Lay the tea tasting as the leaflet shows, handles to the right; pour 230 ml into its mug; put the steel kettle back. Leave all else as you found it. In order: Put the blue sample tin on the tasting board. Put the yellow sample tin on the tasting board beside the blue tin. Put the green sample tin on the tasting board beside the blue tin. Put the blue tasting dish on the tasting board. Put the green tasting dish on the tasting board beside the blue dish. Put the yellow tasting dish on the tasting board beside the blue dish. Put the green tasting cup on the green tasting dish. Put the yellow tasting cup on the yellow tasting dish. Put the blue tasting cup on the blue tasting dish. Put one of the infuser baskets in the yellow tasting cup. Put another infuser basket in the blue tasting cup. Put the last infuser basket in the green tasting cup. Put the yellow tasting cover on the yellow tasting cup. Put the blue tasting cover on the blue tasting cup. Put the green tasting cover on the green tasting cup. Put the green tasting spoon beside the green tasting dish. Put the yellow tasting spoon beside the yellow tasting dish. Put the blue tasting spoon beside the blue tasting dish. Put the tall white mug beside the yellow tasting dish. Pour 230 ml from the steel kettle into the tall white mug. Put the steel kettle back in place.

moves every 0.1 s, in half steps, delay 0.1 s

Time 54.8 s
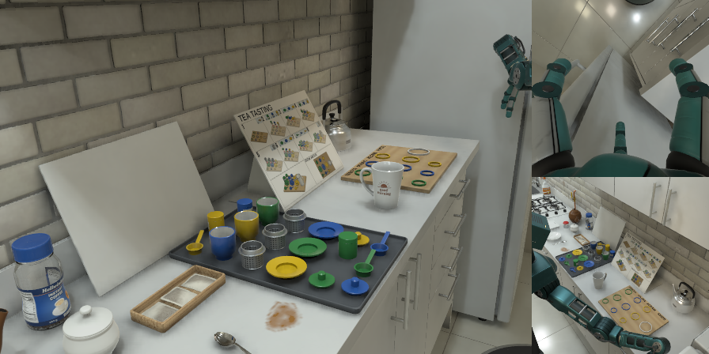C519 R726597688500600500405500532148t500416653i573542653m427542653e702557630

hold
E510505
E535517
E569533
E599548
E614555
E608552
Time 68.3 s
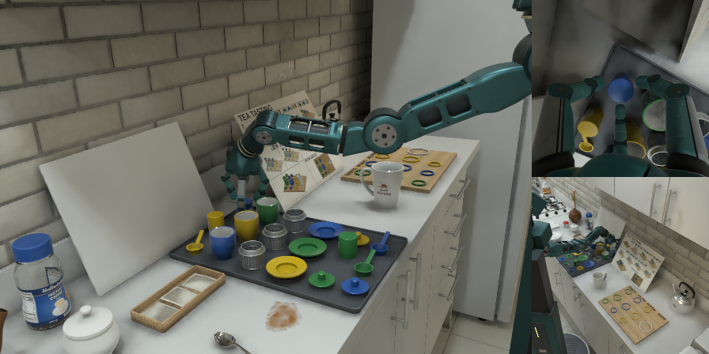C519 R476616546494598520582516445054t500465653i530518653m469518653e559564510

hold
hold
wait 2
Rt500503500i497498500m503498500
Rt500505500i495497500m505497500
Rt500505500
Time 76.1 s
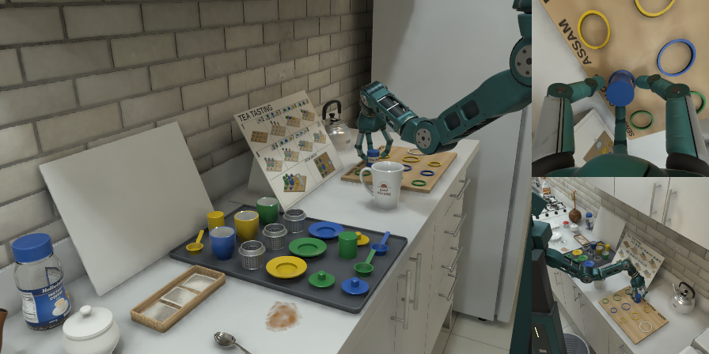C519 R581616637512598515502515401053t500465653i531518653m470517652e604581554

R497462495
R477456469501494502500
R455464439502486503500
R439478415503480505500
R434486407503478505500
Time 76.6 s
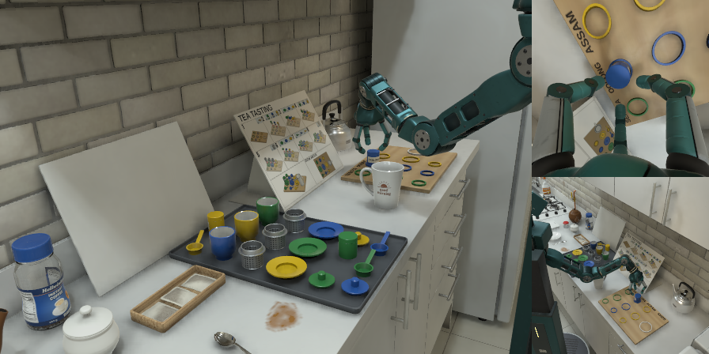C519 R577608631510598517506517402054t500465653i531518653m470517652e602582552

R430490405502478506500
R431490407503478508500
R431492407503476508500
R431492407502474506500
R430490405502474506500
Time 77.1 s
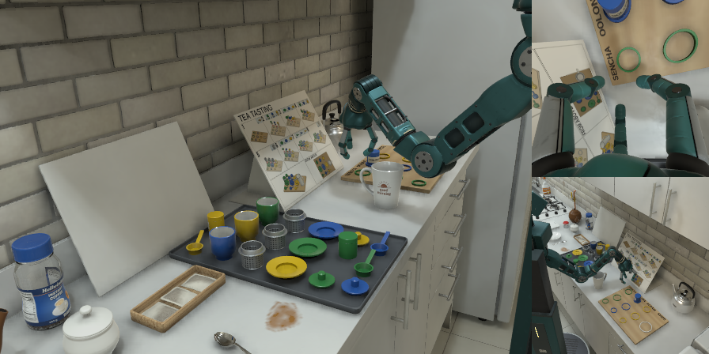C519 R559605608500598522524521405054t500465653i531518653m470517652e598591538

R429490408502474506500
R428492409500474507500
R427492412500474507500
R425492413500474507500
R422492415501474509500
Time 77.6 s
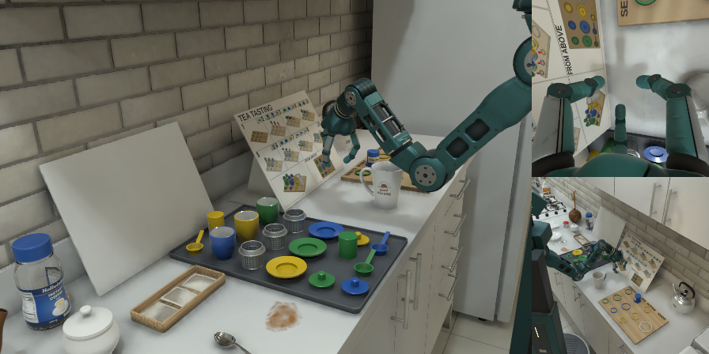C519 R540603584489597523544525414054t500465653i531518653m470517652e593595526

R420494416501474509500
R419494417500474507500
R417494421500474507500
R413496423500474507500
R413498426498476508500
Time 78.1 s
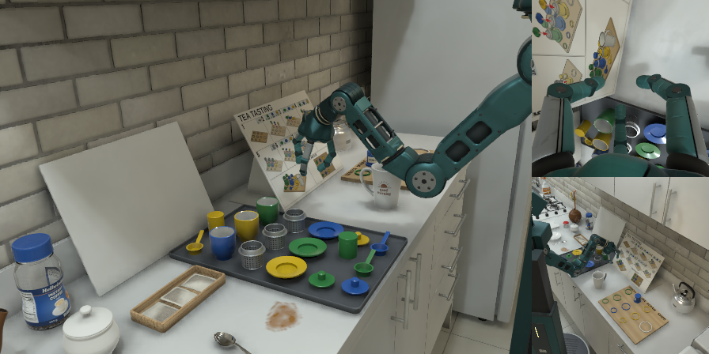C519 R518601563478596520561529426054t500465653i531518653m470517652e586594517

R411496427498478508500
R409498431498480508500
R405500433498480508500
R403500437498480508500
R401500438498482508500
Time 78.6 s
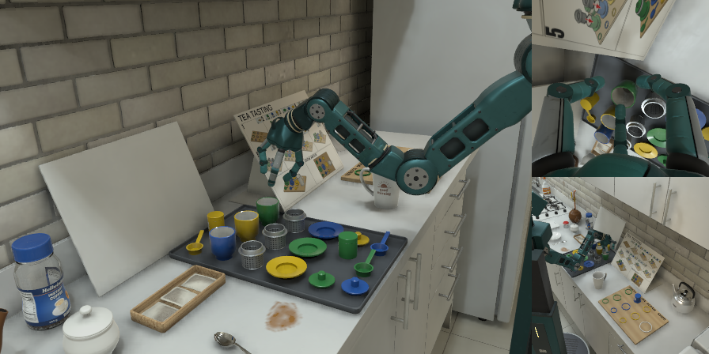C519 R495601545469594514572533439054t500465653i531518653m470517652e578589511

R400502444498484508500
R400504446500486507500
R400508451498486508500
R409514457498488508500
R439526473
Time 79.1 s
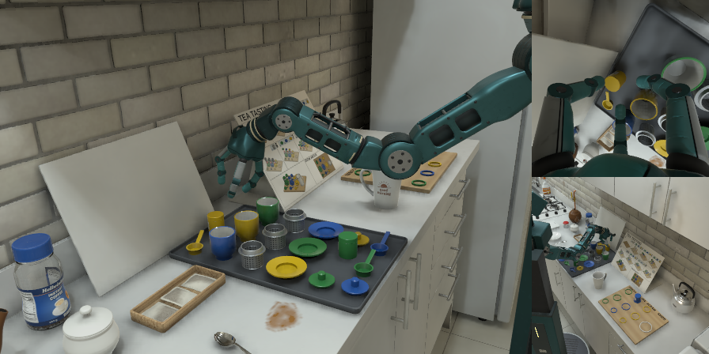C519 R468602531463592508578536450054t500465653i531518653m470517652e565576506

R470536487501496504500
R492528498
R499512503
hold
hold
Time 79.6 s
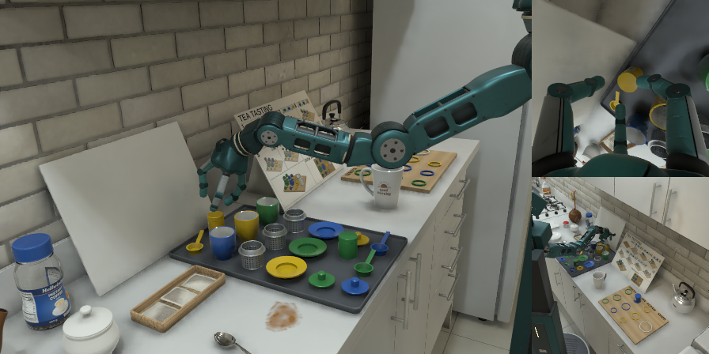C519 R460607527460591506579538453054t500465653i531518653m470517652e562571505

R497520502500502500500t500499500m499501500
R497538502
R498550501
R501552502
R501544502
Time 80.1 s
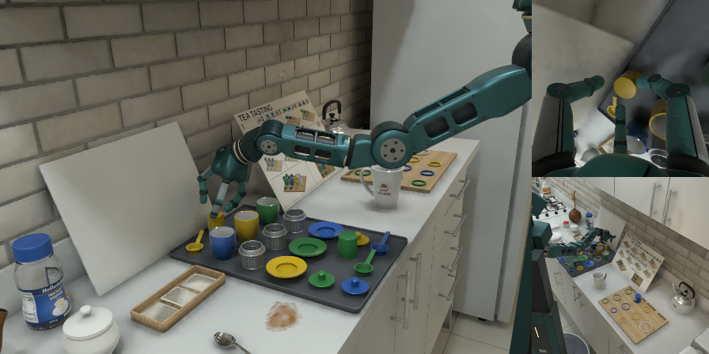C519 R459614527460591507579538452055t500464653i531518653m469518653e562571505

R501532502
R500516500
hold
hold
hold
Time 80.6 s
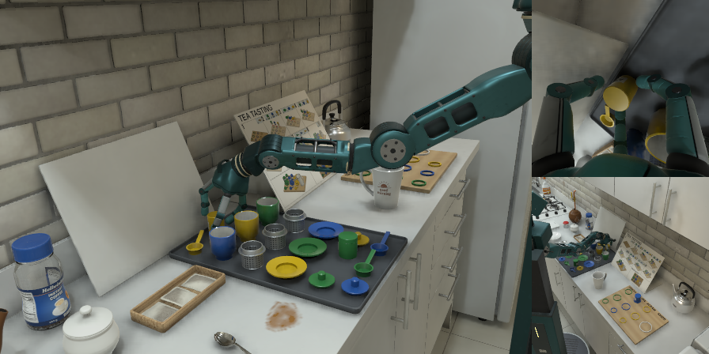C519 R459621527460591507579538452055t500464653i531518653m469518653e562571505

hold
Rt500503500i497498500m503499500
Rt500505500i495497500m504497500
Rt500505500
Rt500505500i495497500m504497500
Rt500505500i495497500m504497500
Rt500505500i495497500m504497500
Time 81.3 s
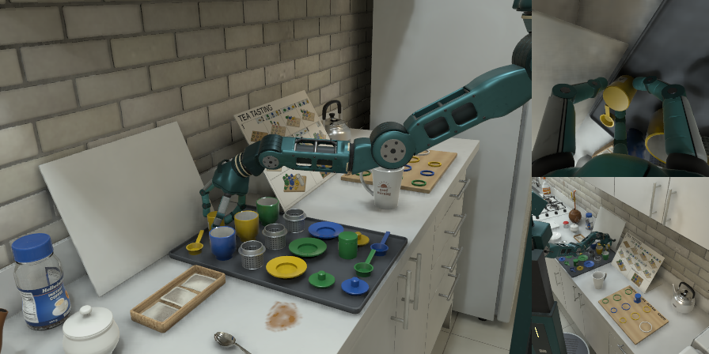C519 R459621527460591507579538452043t500470653i525515653m474515653e562571505

Rt500500499i498499500m501500500
Rt500505498i493496497m507496497
Rt500510496i487493494m513492494
Rt500514495i483490491m518490492
R500496500
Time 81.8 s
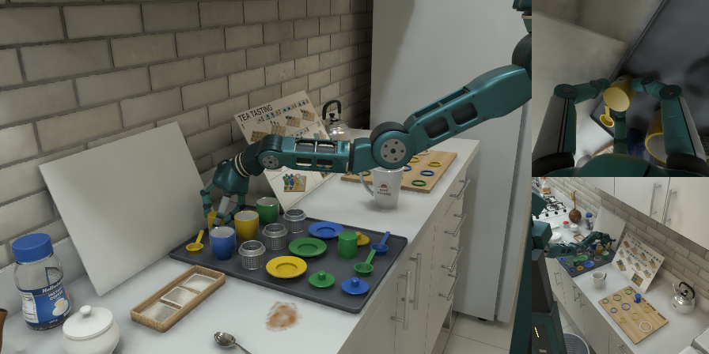C519 R459621527460591507579538452039t500472652i523513653m475514652e562571505

R500478500
R500456500i484491493
R505426504
R514408507500502500500
R539406520500506500500
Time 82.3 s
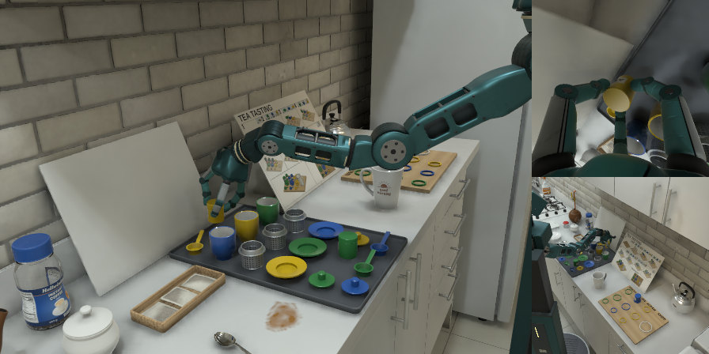C519 R460610528460591507579539452037t500473652i522513652m475514652e562572505

R564422532499508498500
R587450545499510498500
R599476552499512498500
R606494559499514498500
R604496563501516497500
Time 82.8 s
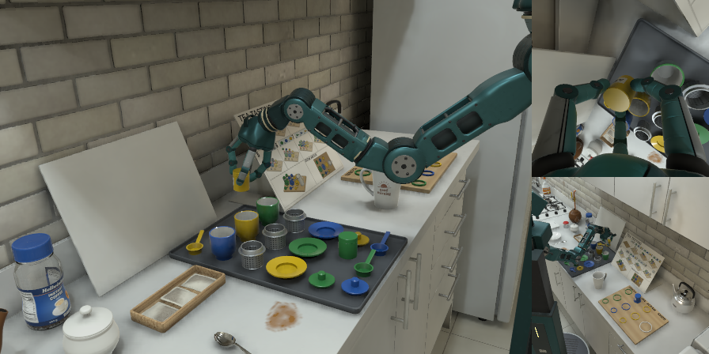C519 R479595537460591510574539445037t500473652i522513652m475514652e570581509

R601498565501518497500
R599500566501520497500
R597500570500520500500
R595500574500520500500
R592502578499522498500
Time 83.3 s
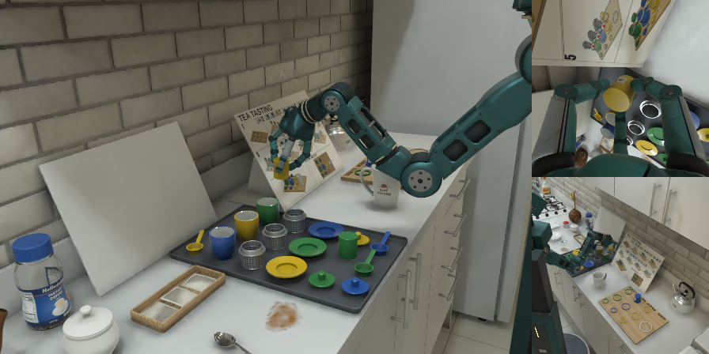C519 R505595554462591516565539434037t500473652i522513652m475514652e583593514

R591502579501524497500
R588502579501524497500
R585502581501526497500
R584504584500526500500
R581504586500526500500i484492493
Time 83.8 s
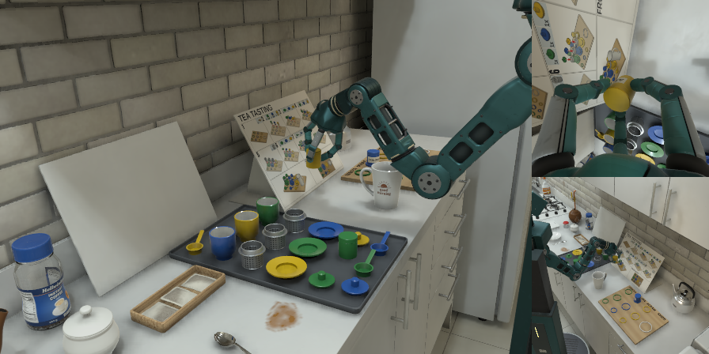C519 R528595574467591524550538422037t500473652i522513652m475514652e593597521

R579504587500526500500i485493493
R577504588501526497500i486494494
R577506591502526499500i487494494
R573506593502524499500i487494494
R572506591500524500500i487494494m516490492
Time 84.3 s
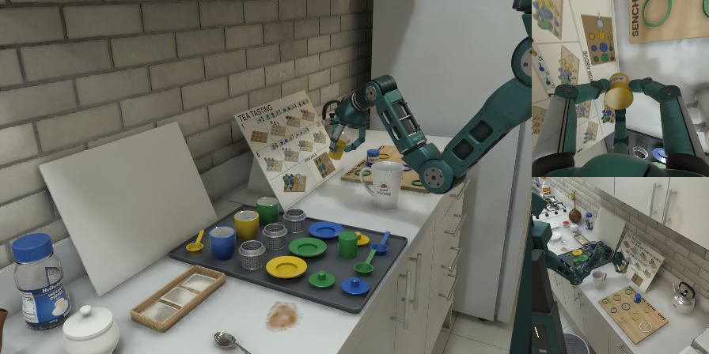C519 R549596597473591530531538413035t500474652i520512651m476514652e601598529

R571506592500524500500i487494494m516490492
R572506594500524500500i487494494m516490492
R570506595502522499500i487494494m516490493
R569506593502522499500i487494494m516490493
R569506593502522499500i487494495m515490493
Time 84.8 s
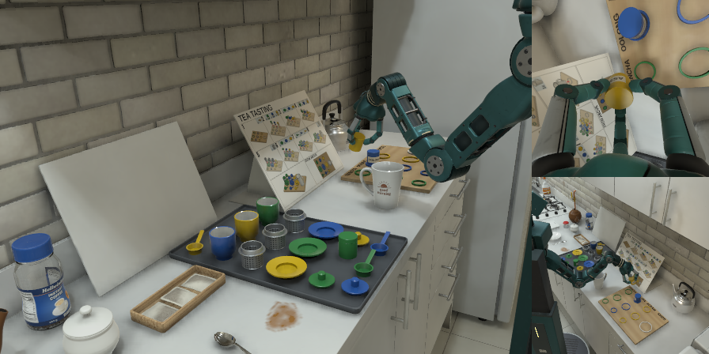C519 R568598621480592535513538408035t500474652i520512651m476514652e607595540

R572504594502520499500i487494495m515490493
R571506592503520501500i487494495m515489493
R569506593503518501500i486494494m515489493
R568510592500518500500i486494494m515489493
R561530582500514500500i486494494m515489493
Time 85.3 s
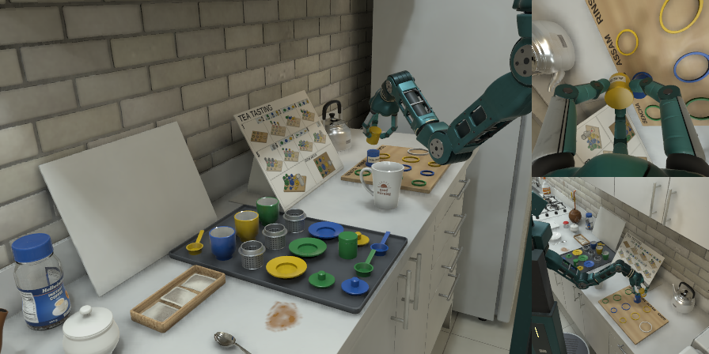C519 R586600645486591538497538408035t500474652i520512652m476514652e613587552

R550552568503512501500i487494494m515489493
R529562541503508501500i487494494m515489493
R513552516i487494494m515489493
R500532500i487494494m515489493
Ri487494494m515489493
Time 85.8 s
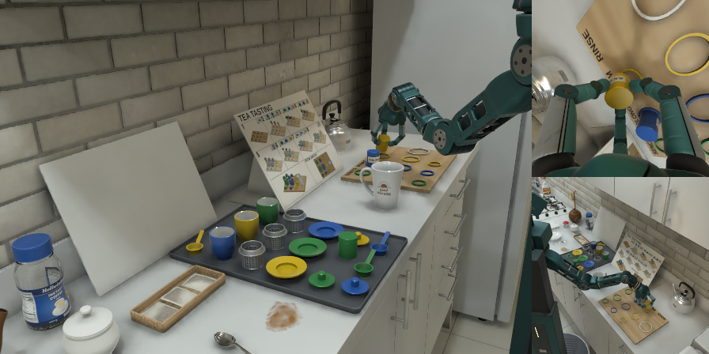C519 R596612657489592539490538408035t500474652i520512652m476514652e617583557

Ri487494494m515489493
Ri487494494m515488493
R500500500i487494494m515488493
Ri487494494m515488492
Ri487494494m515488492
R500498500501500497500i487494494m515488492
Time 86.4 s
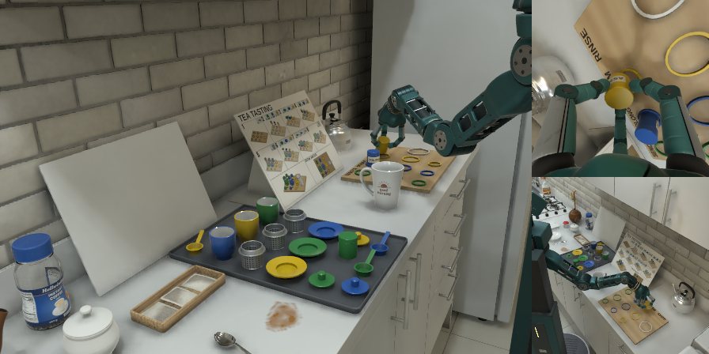C519 R595613657489591539490538408035t500474652i520512652m476514652e617584557

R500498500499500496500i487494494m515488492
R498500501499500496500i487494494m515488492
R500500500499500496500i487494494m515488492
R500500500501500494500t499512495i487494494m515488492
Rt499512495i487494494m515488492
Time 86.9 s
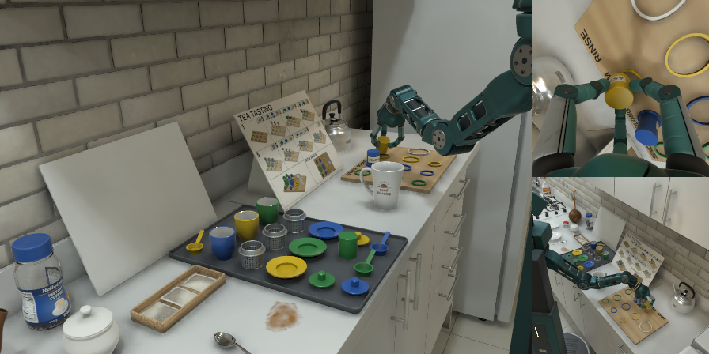C519 R595613657492592539491538408035t500474652i520512652m476514652e616583557

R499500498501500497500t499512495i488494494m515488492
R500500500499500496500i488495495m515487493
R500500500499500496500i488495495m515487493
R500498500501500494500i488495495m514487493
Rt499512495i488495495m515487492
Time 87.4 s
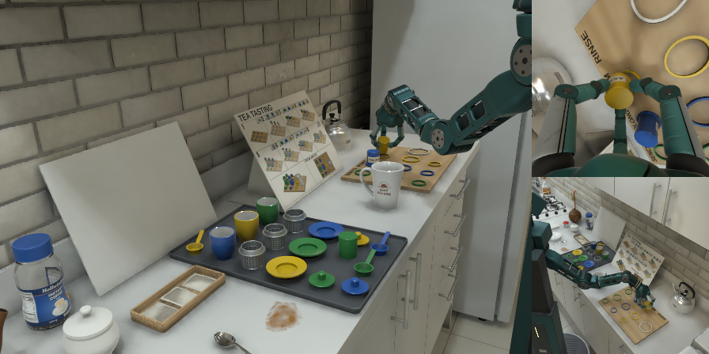C519 R595613657495592539492539408035t500474652i520512652m476514652e615583557

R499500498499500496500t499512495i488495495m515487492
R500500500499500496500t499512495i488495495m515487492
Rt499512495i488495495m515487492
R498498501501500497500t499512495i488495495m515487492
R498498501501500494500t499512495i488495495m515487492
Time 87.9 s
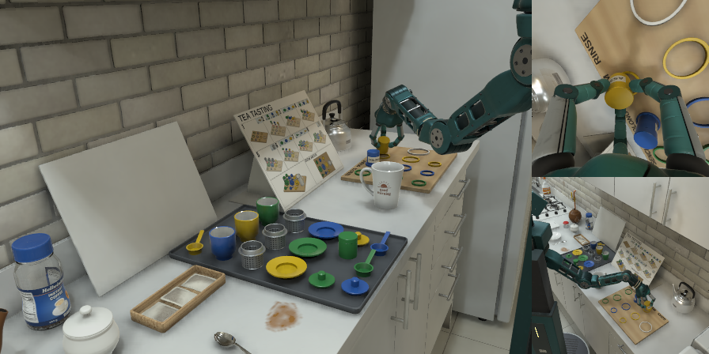C519 R596613657499592539494539408035t500474652i520512652m476514652e615582557

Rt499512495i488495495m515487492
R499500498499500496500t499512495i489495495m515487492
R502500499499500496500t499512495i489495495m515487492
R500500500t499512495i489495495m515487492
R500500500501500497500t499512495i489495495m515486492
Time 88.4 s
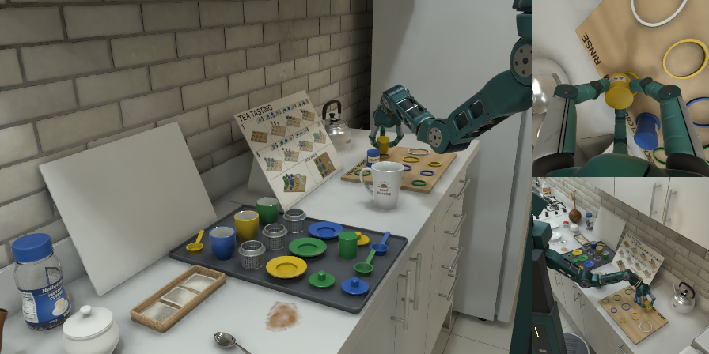C519 R595613657502592539495539408035t500474652i521512652m476514652e613582557

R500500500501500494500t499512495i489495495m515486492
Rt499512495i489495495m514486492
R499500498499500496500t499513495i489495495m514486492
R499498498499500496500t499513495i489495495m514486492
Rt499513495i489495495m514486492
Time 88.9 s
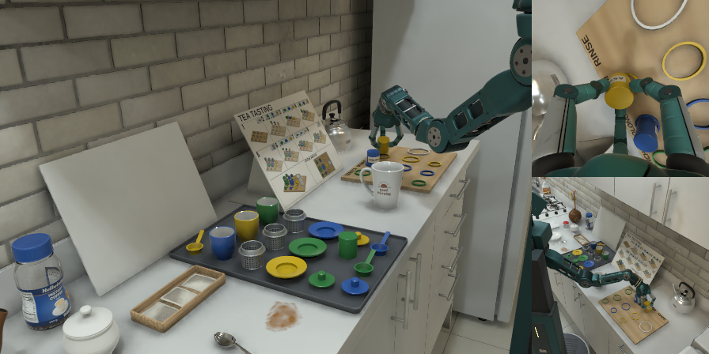C519 R596613658505592540497540408035t500474652i521512652m476514652e613581557

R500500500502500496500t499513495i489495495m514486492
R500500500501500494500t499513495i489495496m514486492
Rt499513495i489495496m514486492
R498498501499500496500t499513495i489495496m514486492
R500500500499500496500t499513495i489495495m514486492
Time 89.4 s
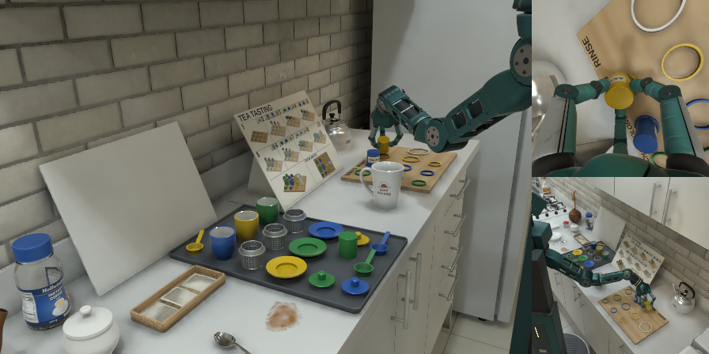C519 R595613658509591540498540408035t500474652i521512652m476514652e612581558

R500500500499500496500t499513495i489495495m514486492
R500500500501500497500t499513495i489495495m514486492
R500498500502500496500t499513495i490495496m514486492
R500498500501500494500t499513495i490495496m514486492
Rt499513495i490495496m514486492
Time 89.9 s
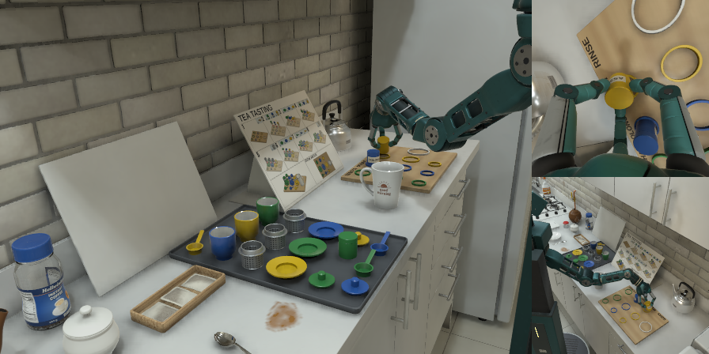C519 R595613658512591540500540409035t500474652i521512652m476514652e611580558

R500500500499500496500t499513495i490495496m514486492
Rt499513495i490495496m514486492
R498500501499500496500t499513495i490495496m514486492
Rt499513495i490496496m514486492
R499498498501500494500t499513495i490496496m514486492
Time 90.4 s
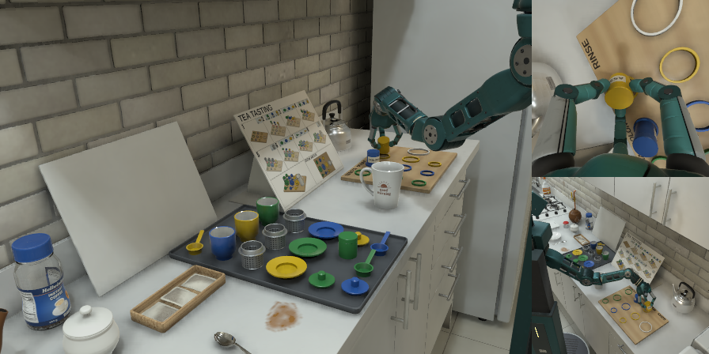C519 R596613658516590540501540408035t500474652i521512652m476514652e610580558

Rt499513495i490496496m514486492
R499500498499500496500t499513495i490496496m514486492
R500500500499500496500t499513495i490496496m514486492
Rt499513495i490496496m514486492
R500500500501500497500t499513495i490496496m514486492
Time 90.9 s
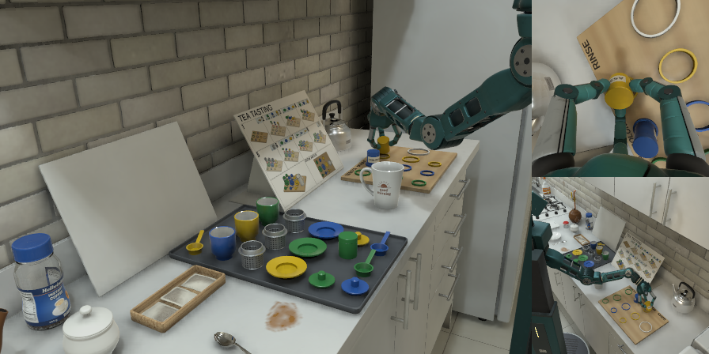C519 R595613658519590540503540408035t500474652i521512652m476514652e609579558

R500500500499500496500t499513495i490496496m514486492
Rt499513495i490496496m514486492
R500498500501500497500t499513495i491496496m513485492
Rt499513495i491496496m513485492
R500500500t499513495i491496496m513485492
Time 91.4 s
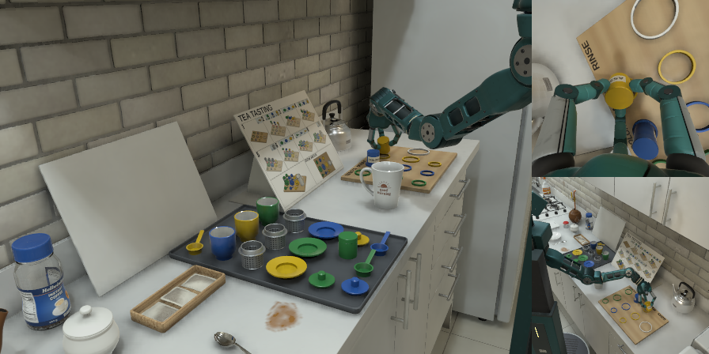C519 R595613658522589540504540408035t500474652i521512652m476514652e608578558

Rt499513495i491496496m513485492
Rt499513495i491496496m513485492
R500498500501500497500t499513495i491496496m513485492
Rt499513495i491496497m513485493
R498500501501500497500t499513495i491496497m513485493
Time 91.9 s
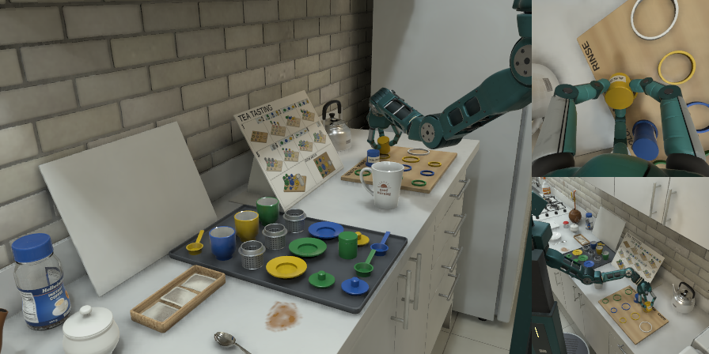C519 R596613658523589540504540408035t500474652i521512652m477514651e608578558

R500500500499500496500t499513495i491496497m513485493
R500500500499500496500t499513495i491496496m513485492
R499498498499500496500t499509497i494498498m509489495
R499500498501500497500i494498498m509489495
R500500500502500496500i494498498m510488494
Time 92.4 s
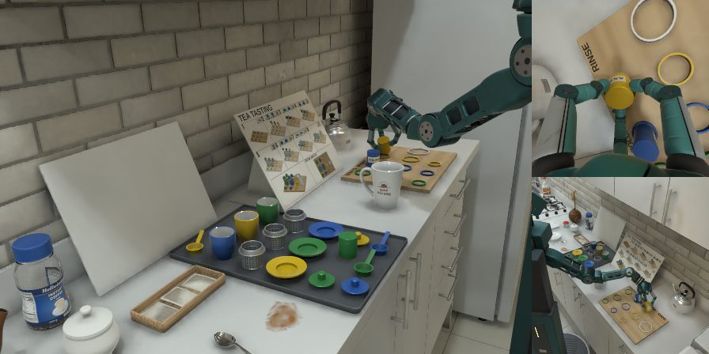C519 R596613658526588540506540408035t500474652i521512652m476514652e607577559

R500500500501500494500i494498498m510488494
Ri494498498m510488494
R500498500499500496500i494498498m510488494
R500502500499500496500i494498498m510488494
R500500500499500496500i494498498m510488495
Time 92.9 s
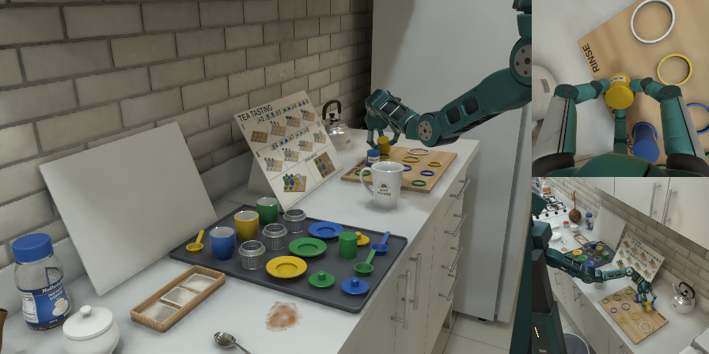C519 R596613658529587540507540409035t500473652i521512652m476514651e606577559

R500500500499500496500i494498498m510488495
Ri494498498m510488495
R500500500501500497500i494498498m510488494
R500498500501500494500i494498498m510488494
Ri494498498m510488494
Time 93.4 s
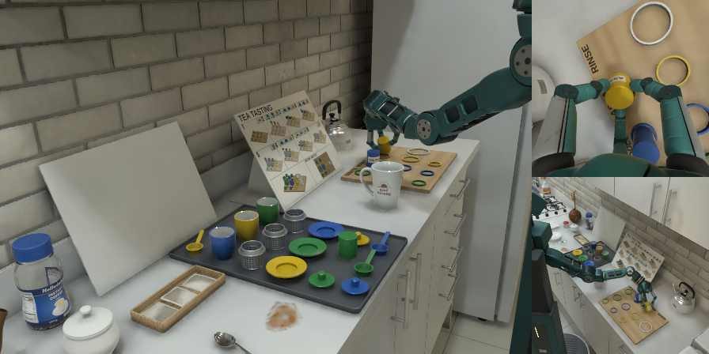C519 R596613658532586540508539408036t500473652i521512652m476514651e606576559

R497500499499500496500i494498498m510488495
R500504500i494498498m510488495
R500508500i494498498m510488495
R500512500i494498498m510488495
R499512498i494498498m510488495
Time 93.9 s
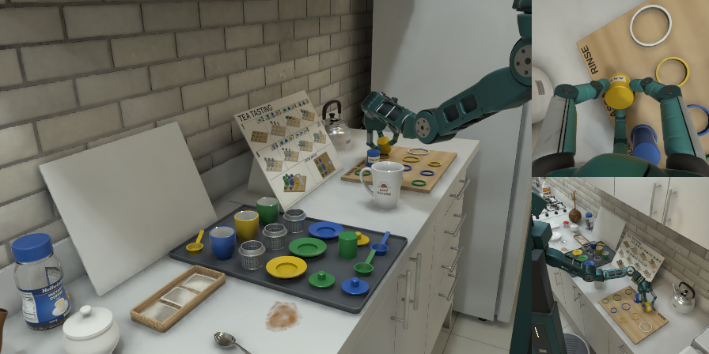C519 R596614658535585540510539408036t500473652i521512652m476514651e605575559

R499508498i494498498m510488495
Ri494498498m510488495
R500502500i494498498m510488495
Ri494498498m510488495
Ri494498498m510488495
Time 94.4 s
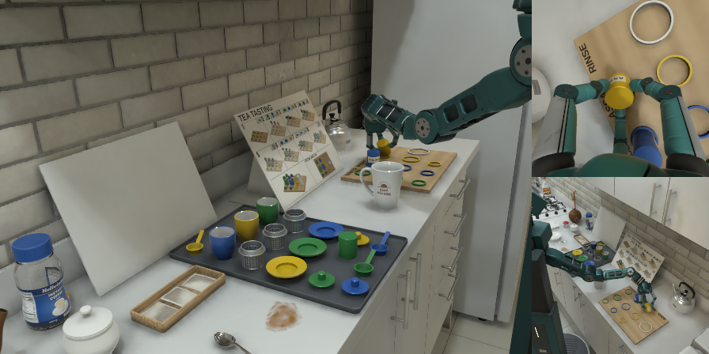C519 R595616658535585540510539408036t500473652i521512652m476514652e605575559

R500500500i494498498m510488495
R500496500500498500500i494498498m510488495
Ri494498498m510488495
R500496500500496500500i495498498m510488495
R499498498i495498498m510488495
R499498498500496500500i494498498m510488495
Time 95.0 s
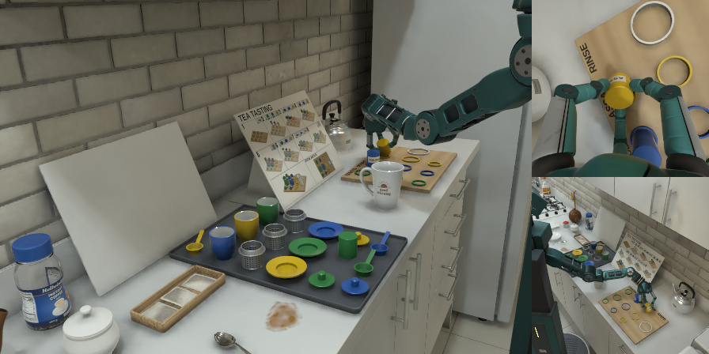C519 R595616658534585540511539408036t500473652i521512652m476514652e605576559

R497498499497496499500i494498498m510488495
R497500499497496499500i494498498m510488495
R497500499498496501500i494498498m510488495
R499500498500496500500i494498498m510488495
R499498498500496500500i494498498m510488495
